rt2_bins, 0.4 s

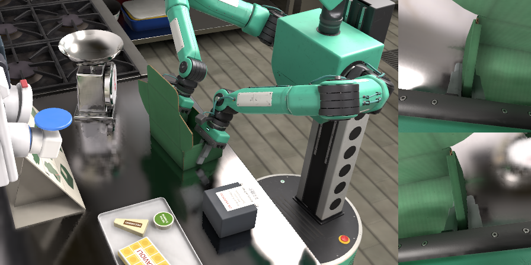R 606 -124 26, 47 0 -88, 0 -100 0, 9. L 605 86 25, 46 1 -89, 1 -100 -1, 9. Base. Camera 1344 1169 1115, -45 -66 -60, -85 53 5

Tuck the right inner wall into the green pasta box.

0 128 128 128 129 129 129 234 128 128 128 128 128 128 255 128 128 128
